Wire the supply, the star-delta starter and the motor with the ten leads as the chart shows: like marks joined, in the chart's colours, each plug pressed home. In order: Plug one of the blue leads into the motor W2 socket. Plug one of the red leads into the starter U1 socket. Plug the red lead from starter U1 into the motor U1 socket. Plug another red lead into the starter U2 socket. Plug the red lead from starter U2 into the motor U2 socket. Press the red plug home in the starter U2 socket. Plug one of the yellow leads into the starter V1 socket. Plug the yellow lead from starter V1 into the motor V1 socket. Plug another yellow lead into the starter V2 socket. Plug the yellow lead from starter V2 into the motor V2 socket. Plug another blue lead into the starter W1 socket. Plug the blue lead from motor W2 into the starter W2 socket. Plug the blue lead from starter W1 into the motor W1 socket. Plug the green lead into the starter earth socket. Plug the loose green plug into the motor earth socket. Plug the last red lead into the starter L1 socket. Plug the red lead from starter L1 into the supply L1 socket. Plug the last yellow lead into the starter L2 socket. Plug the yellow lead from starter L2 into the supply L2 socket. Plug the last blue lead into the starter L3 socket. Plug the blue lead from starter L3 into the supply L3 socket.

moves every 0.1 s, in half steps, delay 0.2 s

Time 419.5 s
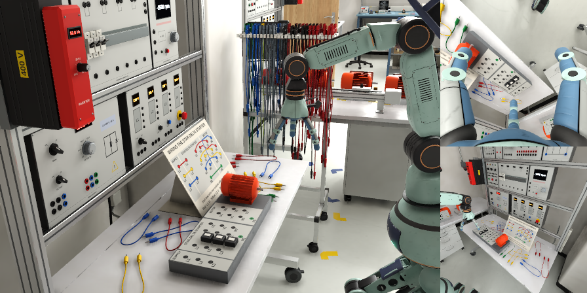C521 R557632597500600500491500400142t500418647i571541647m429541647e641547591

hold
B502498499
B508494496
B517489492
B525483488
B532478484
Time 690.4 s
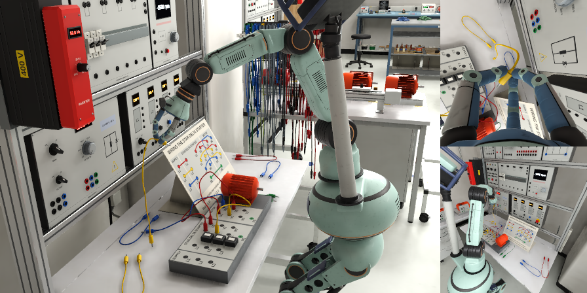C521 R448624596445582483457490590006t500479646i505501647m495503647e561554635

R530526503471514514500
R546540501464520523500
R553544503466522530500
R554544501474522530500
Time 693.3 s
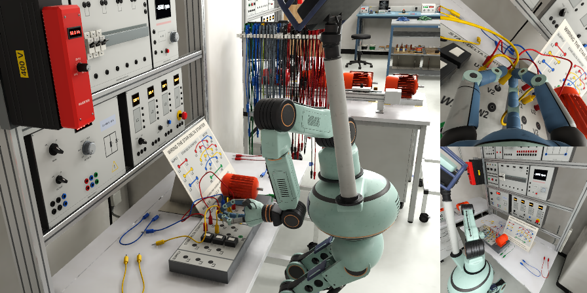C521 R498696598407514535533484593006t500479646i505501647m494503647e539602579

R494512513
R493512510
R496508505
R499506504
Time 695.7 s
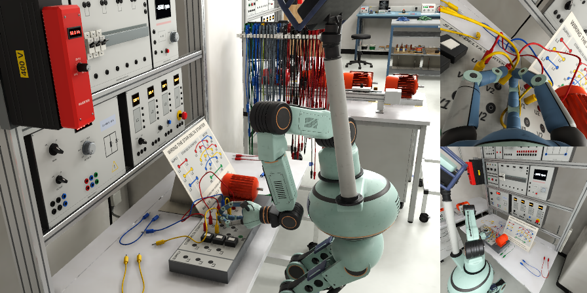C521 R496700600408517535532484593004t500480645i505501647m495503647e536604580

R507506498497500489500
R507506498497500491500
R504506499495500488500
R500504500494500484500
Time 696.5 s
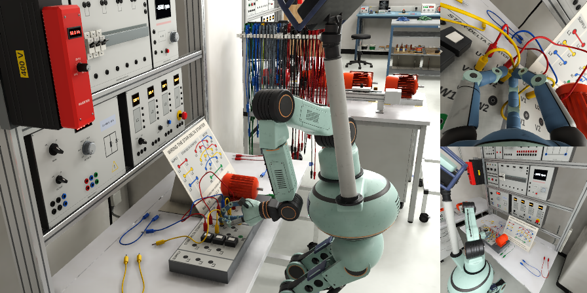C521 R498701600412533533530485594004t500480645i505501647m496502647e539595584

hold
R502504499t500525486i466483468m533481468
Rt500527484i464482464m535480464
Rm535480463
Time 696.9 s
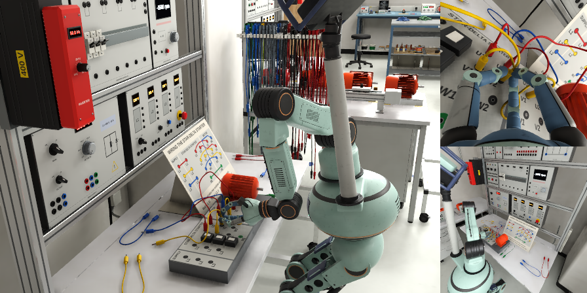C521 R498701600412533533529485594004t500480645i505501647m496502647e539595584

R501506498t500528483i463481463
R500512500497500491500
R500516500494500486500
R498518499497500489500t500527484
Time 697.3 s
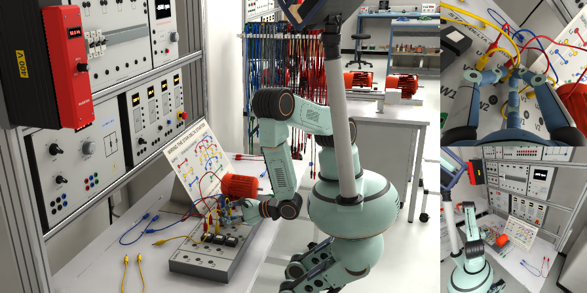C521 R498702600412534533530485594004t500481645i506501647m496502647e539594585

R498518499500500494500
Ri463481463
hold
hold
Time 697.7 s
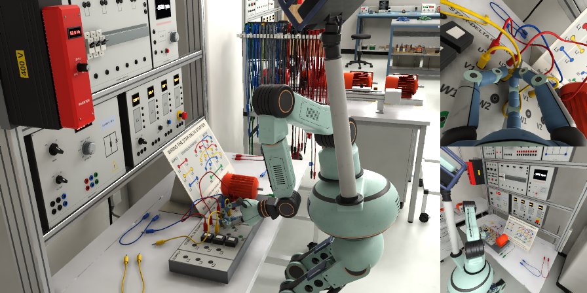C521 R498703600414539532529485595004t500481645i506501647m497503646e538593586

R500508500
R500502500
R498502499
R498502499
hold
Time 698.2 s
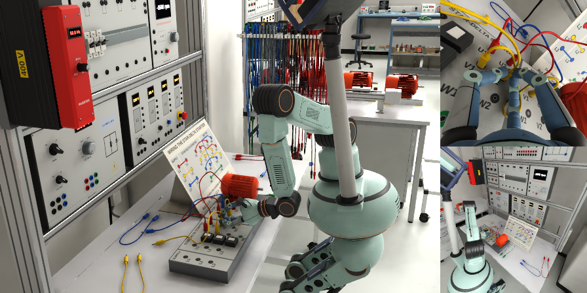C521 R498703600414540532529485595004t500481645i506501647m497503647e539593586

hold
Rt500493499i495500497m504497496
Rt500485499i501503500m495502500
Rt500487498
Rt500484499
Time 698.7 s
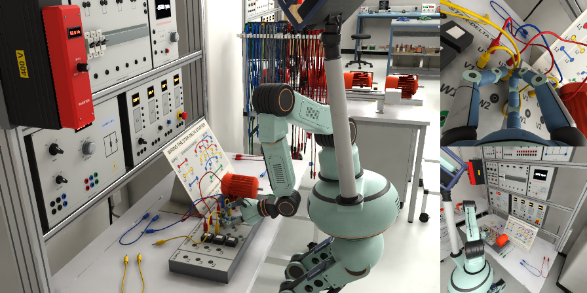C521 R498703600414540532529485595007t500478644i507501647m496503647e539592586

Rt500496502i499502500
Rt500501502
Rt500506502i498502499m499501500
Rm499500500
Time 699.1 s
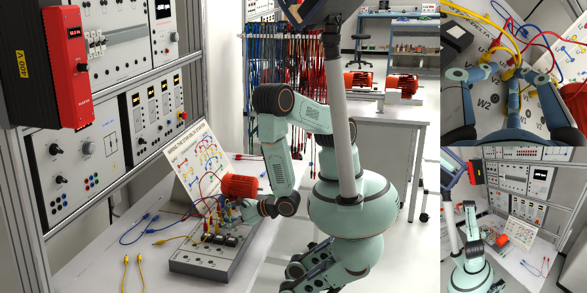C521 R498703600414540532529485595020t500463644i507504647m492505646e539592586

Ri498501499
Rt500500501i499499500
Rt500498501i500499500
hold
R502500501i500499500
R509492498i500498500
R518482497
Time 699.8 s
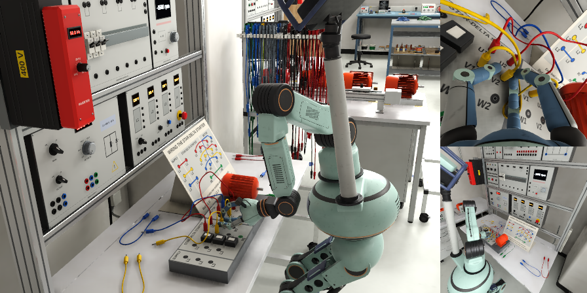C521 R498703600414540532529485595018t500467646i507505647m492505646e539592586

R525468493i500499500
R528456490i500501500
R522448483i500501500
R510444474501498498500
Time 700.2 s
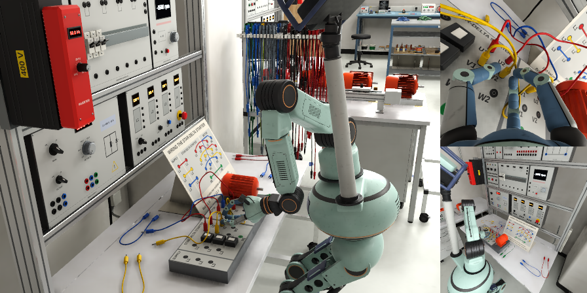C521 R501699599414540532528485595018t500467646i507503647m491504646e542588586

R492442450502482488500
R477444429501466475500
R471452422504450472500
R468460424508436473500
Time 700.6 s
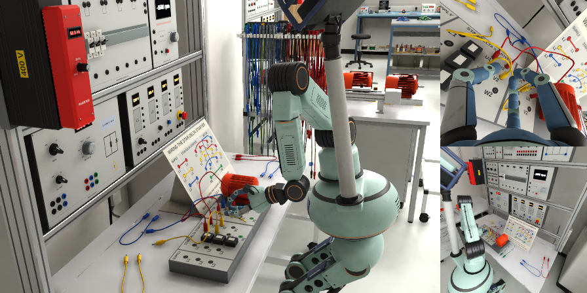C521 R504687592414544527522483596018t500467646i507504647m491505646e551575591

R462464426513428477500
R455466432517428484500
R442466441521428492500
R430466454528430496500
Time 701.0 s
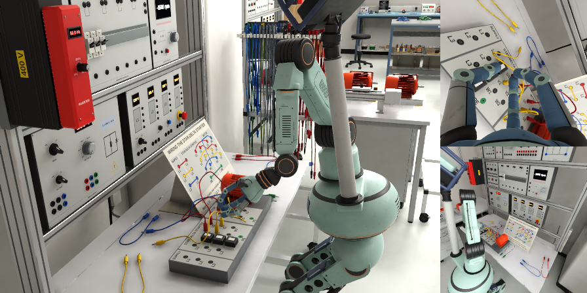C521 R497678574420559495476476594018t500467646i507504647m491505646e558561609

R420470474535432500500
R412474493541434504500
R409480512543438504500
R409484525544440507500
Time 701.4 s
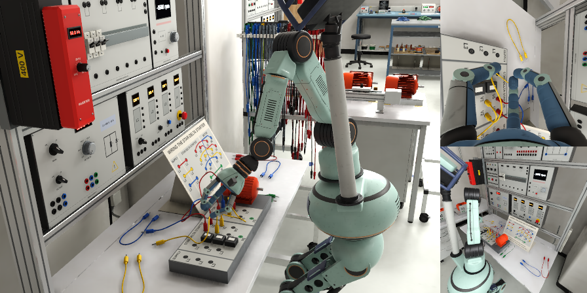C521 R483671563432566469433460562018t500467646i507504647m491505646e557558620

R412488530542440506500
R416494531540440506500
R421510535538438505500
R430524533534436504500
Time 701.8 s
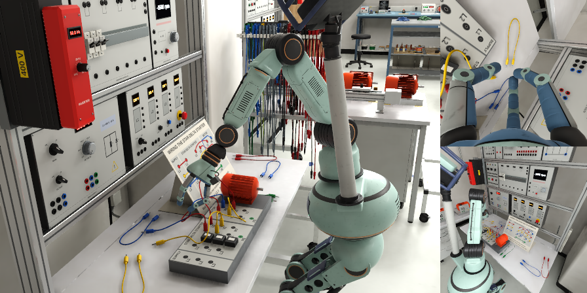C521 R462668567446576463418443503018t500467646i507504647m491505646e548562625

R443536529531436501500
R457548527531436501500
R472556525532436499500
R482558520532438497500
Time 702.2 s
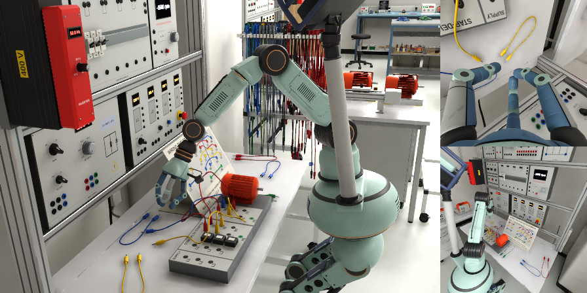C521 R448674574463585462431448450018t500467646i507504647m491505646e535573626

R489558517532438497500
R492560514533438495500
R494560513533438493500
R495558511535440494500
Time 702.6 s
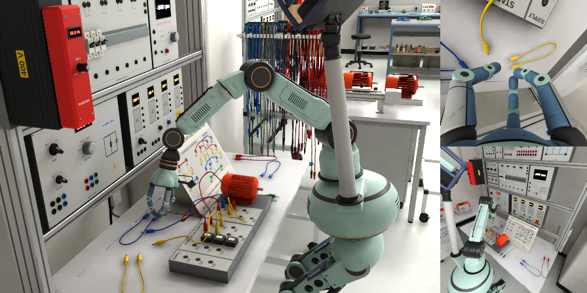C521 R444687579482594470465466413018t500467646i507504647m491505646e525587622

R497558512536440492500
R497558510536444492500
R496550505525462495500
R497538503511480497500
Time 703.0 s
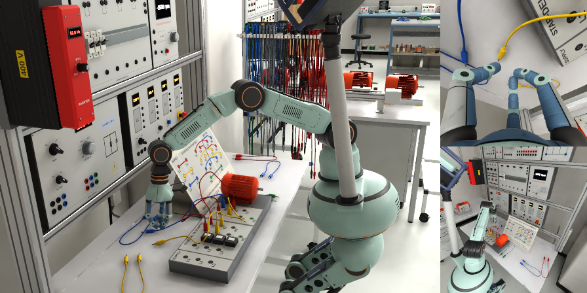C521 R444700582497600491508492401018t500467646i507504647m491505646e518603615

R499520502504494499500
R501508502
R500502500
R500500500500500500500
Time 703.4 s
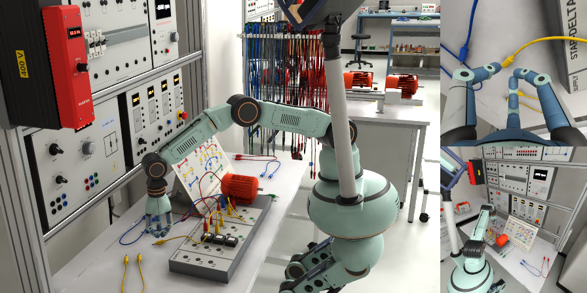C521 R443707583500600500522500402018t500467646i507504647m491505646e516608613

hold
hold
R501514502501504482500
R503530505501506467500
R505540506501504475500
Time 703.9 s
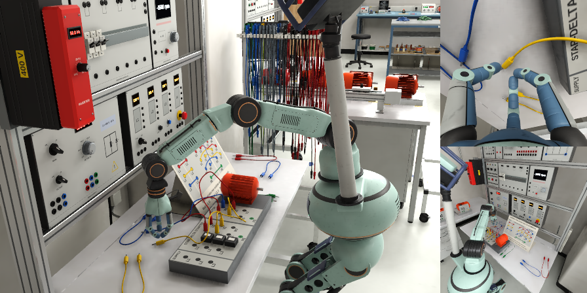C521 R443707583502600500521500402018t500467646i507504647m491505646e516608613

R507538504
R506526502
R504516499
hold
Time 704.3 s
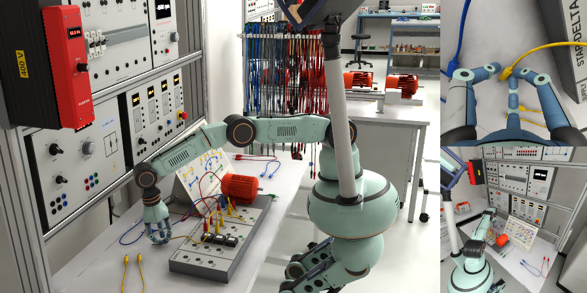C521 R445715584516599501519498402018t500467646i507504647m491505646e512626612

R500502500
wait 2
Rt500504500i496498500m504498500
hold
Rt500504500i497498500m505498500
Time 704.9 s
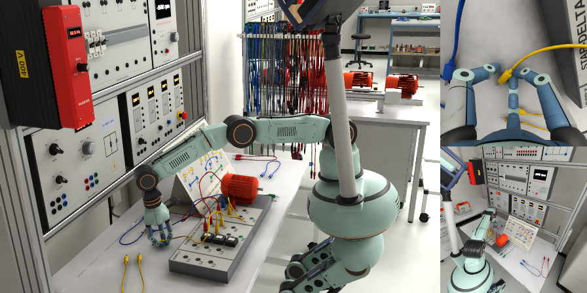C521 R445716584516599501519498402018t500467646i507504647m491505646e512626612

Rt500504500
R498496499t500504500
R498492499t500504501
R500486500t500504501m503499499
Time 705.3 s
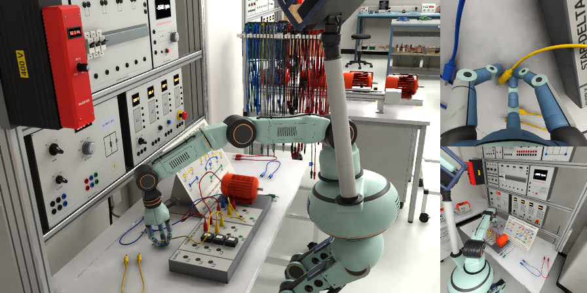C521 R445716584516599501519498402013t500471646i506503648m493503648e512626612

R500482500t500505500
R498476499t500506500
R498472499t500506500
R498470499t500506500
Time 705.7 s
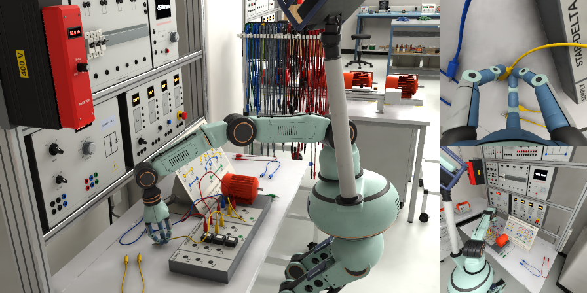C521 R445713584516599501519498402009t500477647i507502648m493503648e512625612

R498470499t500506500
R498480499t500506500
Rt500506500
Rt500506500
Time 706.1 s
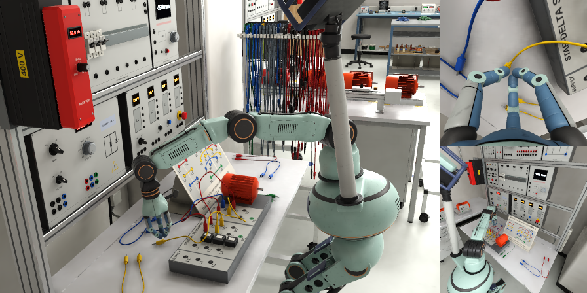C521 R444707584516599501519498402004t500484647i507502648m493503648e513621612

Rt500506500
Rt500496499i501502499m497503500
hold
hold
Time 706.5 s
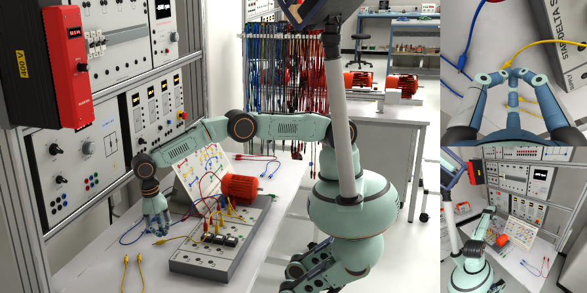C521 R444706584516599501519498402000t500491648i507503648m493503648e513621612

Rt500494499i500500499m500500499
Rt500494499
Rt500493499
Rt500491500
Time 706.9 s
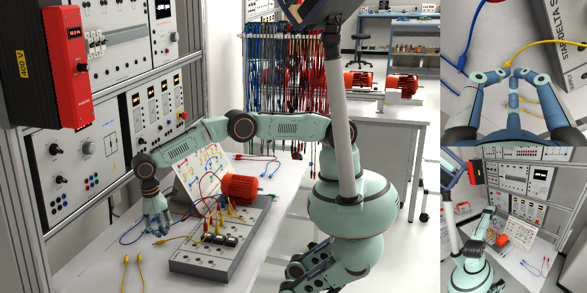C521 R444706584516599501519498402007t500484646i507504647m491505647e513621612

Rt500490501
Rt500489501
Rt500492501
hold
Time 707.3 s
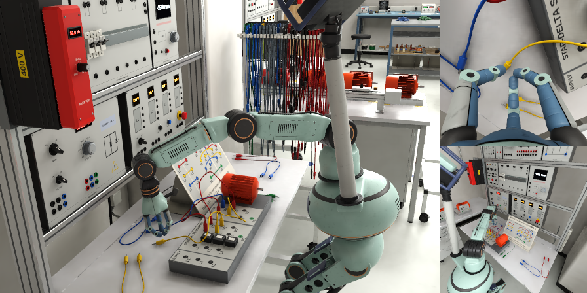C521 R444706584516599501519498402013t500474646i507504646m492505647e513621612

hold
hold
R502520501499500498500
R502538501
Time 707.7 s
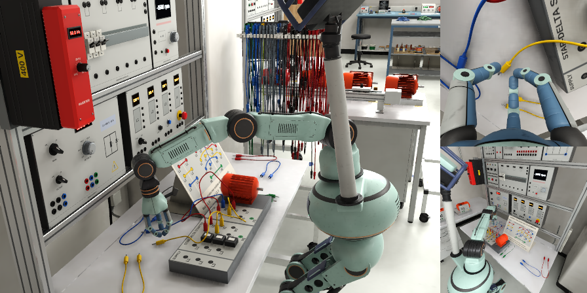C521 R444706584516599501519498402018t500467647i507504646m492505647e513621612

R504544499501502498500
R506538500
R504526499
R502514501
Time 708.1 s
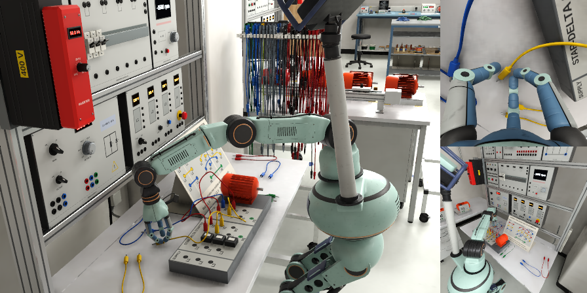C521 R445715584517598501518498402018t500467647i507504646m492505647e512627612

R500506500
hold
hold
hold
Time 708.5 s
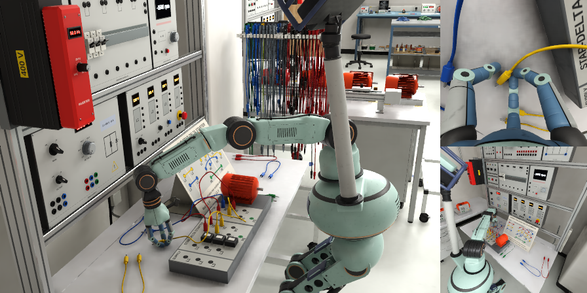C521 R446717584517598501518498402018t500467647i507504646m492505647e512627612

R500502500t500505500i496498500m505497500
hold
Rt500505500
Rt500505500
R500498500t500505500
R500492500t500505500i497500499
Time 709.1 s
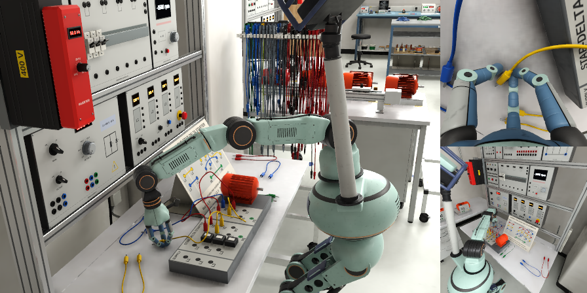C521 R445717584517599501518498402012t500472647i507502648m494503648e512628612

R500486500t500505500m503499498
R500482500t500505500
R498476499t500502499i494498497m507497496
R496470499t500506497i489495494m513493493
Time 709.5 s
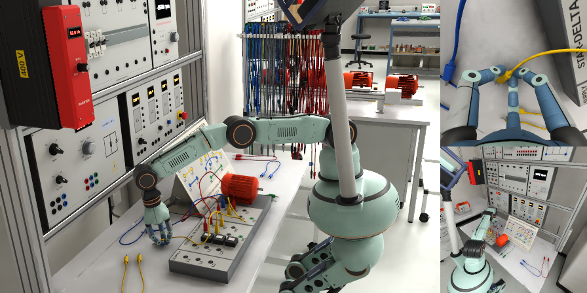C521 R445715584517599501518498402009t500477647i506502648m493503648e512626612

R496468499t500510495i484492490m518490489
R498472499i484492490
R500482500t500510496i484493490m518491489
hold
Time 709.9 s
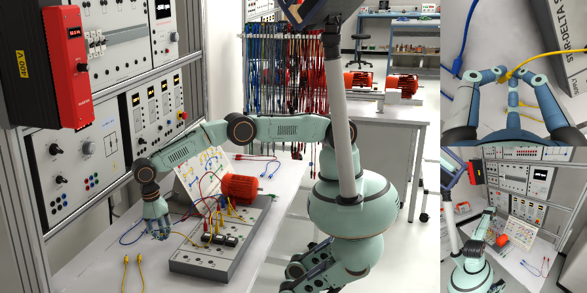C521 R445709584517599501518498402006t500479646i506501647m494502648e512624612

hold
hold
R499482502498504501500t500515493i478490484m523487483
R501464504495512503500t500517492i475489482m525486480
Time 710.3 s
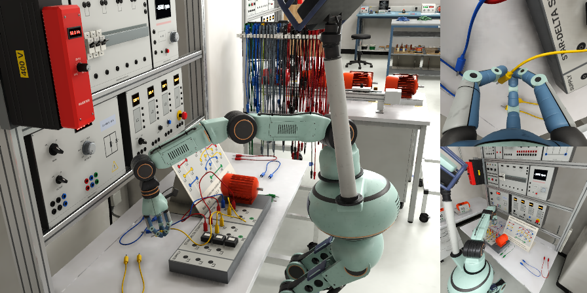C521 R445707584517598501518498402006t500479646i506500647m495502648e513622612

R504454507488534507500i475489481m526486480
R505452510478554510500
R507452512472562508500
R507454512471564508500
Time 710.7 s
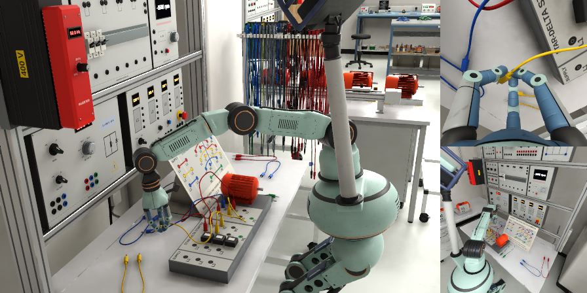C521 R445701585514599494505493400005t500479646i505500647m495502648e514612616

R505458510469562505500
R507458511469564505500
R507460511472564504500
R507460511472564504500
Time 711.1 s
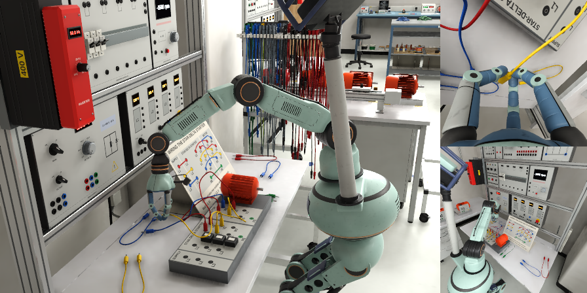C521 R446690586497594467455469416005t500479646i505500647m495502648e523588628

R508460509474564505500
R508458509478566504500
R510456509482568503500
R512456508484568504500
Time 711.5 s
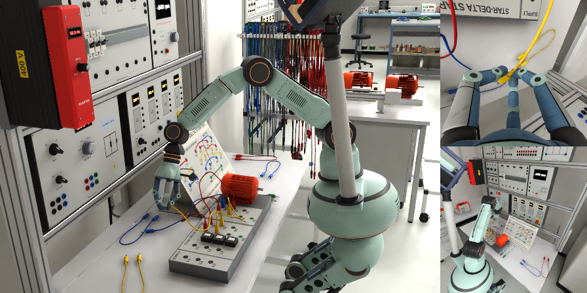C521 R447682588477587456427455449005t500479646i505500647m495502648e530577632

R517454507484566506500
R520452510485568508500
R524452511484568512500
R528452510481568515500
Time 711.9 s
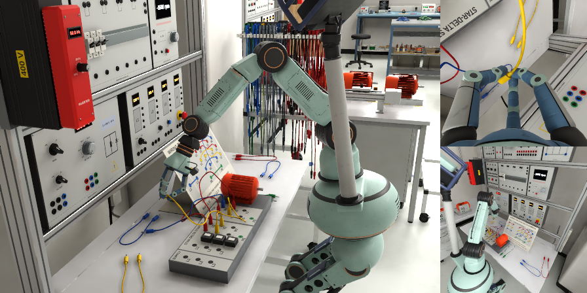C521 R449670591450579465415448505005t500479646i505500647m495502648e545563633

R533456514476568518500
R539458516473568521500
R543462517471568521500
R545468516471568519500
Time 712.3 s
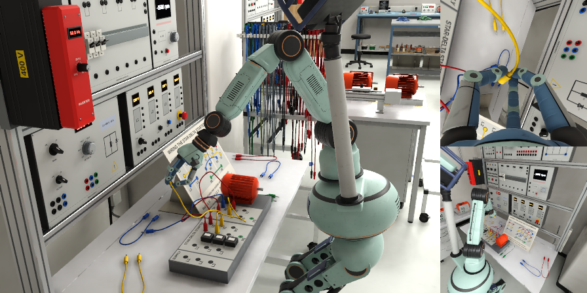C521 R455660594428568485436444553005t500479646i505500647m495502648e557556632

R546476514474570517500
R548480514476572516500
R551482511481574515500
R552484509485574514500
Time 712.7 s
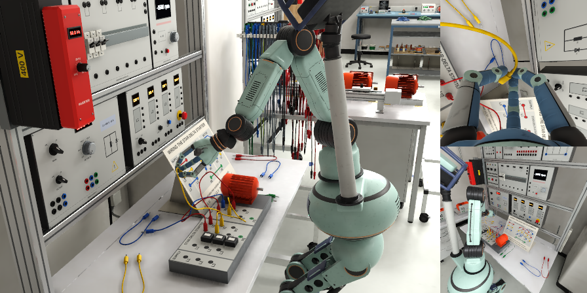C521 R464653598418557508475452584005t500479646i505500647m495502648e561554629

R554490508489574517500
R555494506493574523500
R556500502500570529500
R561506499507564533500
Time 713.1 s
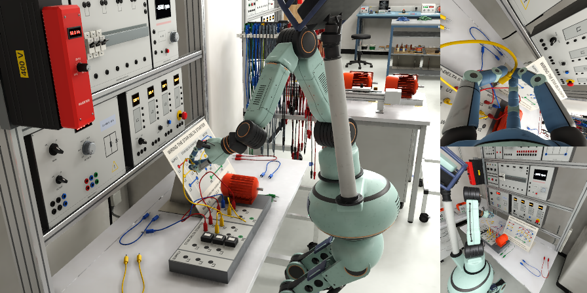C521 R476649602426551544529465589005t500479646i505499647m495502648e561556621

R573518501508546528500
R584532504509528519500
R590550512505514510500
R587568517
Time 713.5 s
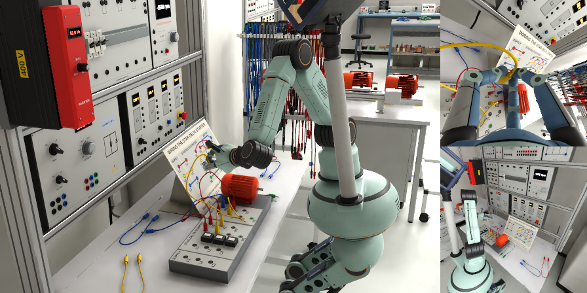C521 R493650605444534576573476564005t500479646i505499647m495502648e556564604

R579584523
R570592525
R562598529
R553598532
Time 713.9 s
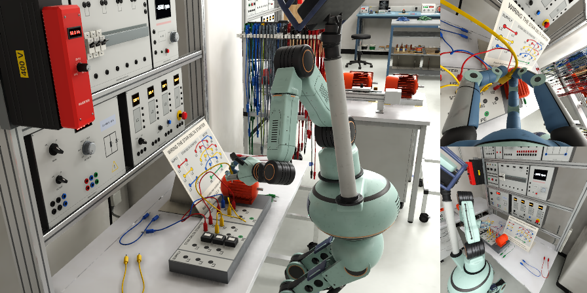C521 R509663609445530578576478561005t500479646i505499647m495502648e556567598

R537598544
R518594551
R501570544
R489542530
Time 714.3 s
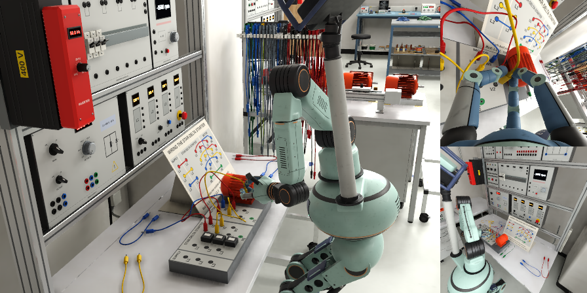C521 R520684617446530578576478561005t500479646i505499647m495502648e550581586

R490520518
Rt500512495i481493488m519489486
Rt500511495
R500500500
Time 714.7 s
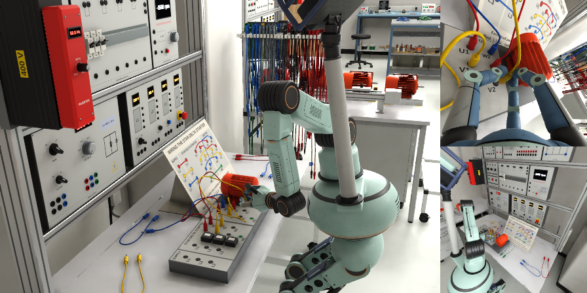C521 R519695624446531579576477561005t500479646i505499647m495502648e542590584

hold
hold
hold
hold
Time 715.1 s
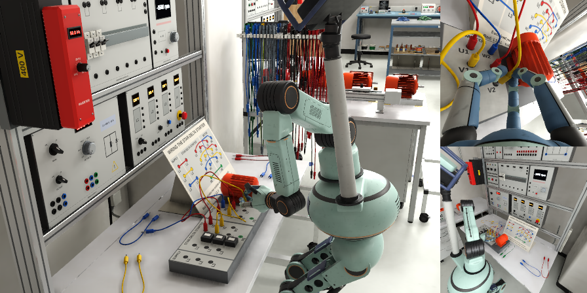C521 R519695624446531578576477561005t500479646i505500647m495502648e542590584

hold
hold
R498500499
R496506501
R493510504
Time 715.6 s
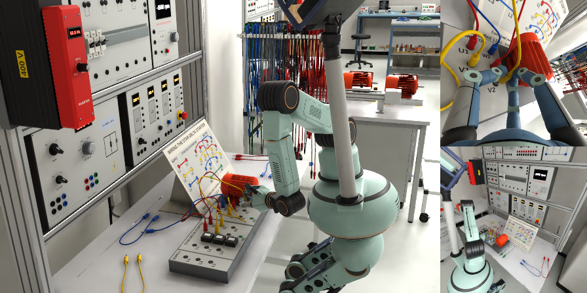C521 R519695624446531578576477561005t500479646i505500647m495502648e542590584

R494510505
R496508505
R499506504
R501506502
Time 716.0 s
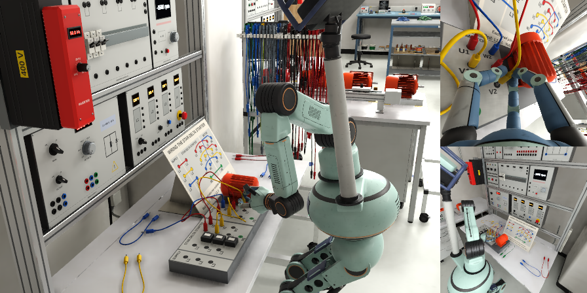C521 R518697625446531579576477561005t500479646i505500647m495502648e541592584

hold
R500504500
hold
hold
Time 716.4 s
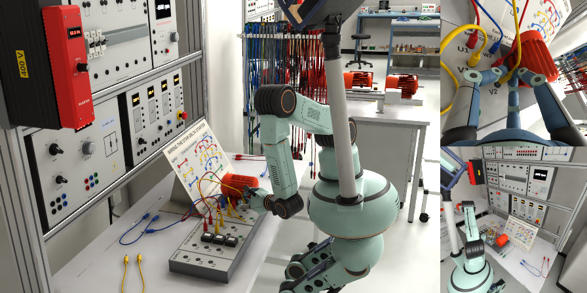C521 R518698625446531578576477561005t500479646i505500647m495502648e540593584

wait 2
R500502500
R499504502
hold
R500502500
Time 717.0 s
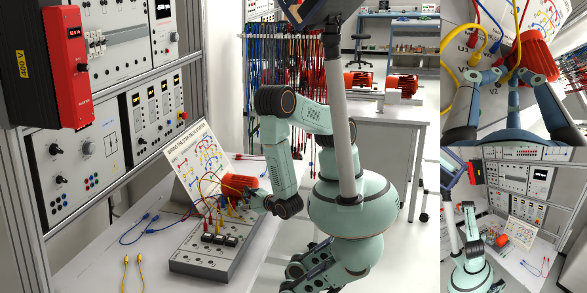C521 R518698625446531578576477561005t500479646i506500647m495502648e540594584

hold
hold
R500498500
R500496500
